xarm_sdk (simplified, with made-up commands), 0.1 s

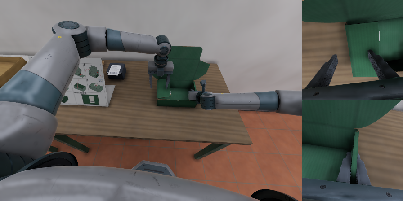R 686 -193 25, 78 8 -62, 11 -99 1, 9. L 615 40 111, 0 0 -100, 12 -99 0, 82. Base. Head 9 54. Camera 124 11 640, 57 9 -81, 16 -99 0
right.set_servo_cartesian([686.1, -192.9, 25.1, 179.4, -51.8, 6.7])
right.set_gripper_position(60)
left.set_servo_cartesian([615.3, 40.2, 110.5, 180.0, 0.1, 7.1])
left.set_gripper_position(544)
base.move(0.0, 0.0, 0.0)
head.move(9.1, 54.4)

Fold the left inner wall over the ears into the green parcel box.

right.set_servo_cartesian([687.8, -193.2, 22.7, 178.8, -53.5, 7.2])
right.set_gripper_position(28)
left.set_servo_cartesian([622.8, 32.8, 80.3, 180.3, -7.3, 7.1])
left.set_gripper_position(485)
base.move(0.1, 0.0, 0.0)
head.move(9.0, 54.4)
